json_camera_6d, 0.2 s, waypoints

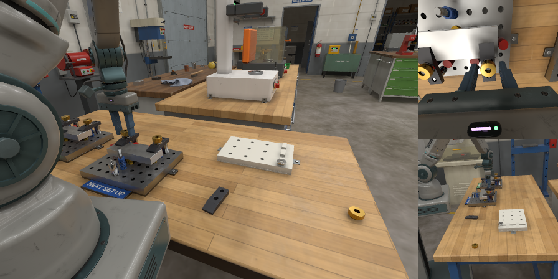R -265 -26 636, 3 90 44, -93 -14 34, 38. Base. Camera 342, -3 -90 -44
{"arm": {"position": [-0.265, -0.026, 0.636], "rotation": [-0.366, 0.423, -0.829, -0.930, -0.137, 0.340], "gripper": 0.038}, "base": [0.000, 0.000, 0.000]}

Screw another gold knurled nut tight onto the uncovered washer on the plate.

{"arm": {"position": [-0.265, -0.026, 0.636], "rotation": [0.131, 0.434, -0.891, -0.991, 0.086, -0.104], "gripper": 0.038}, "base": [0.000, 0.000, 0.000]}
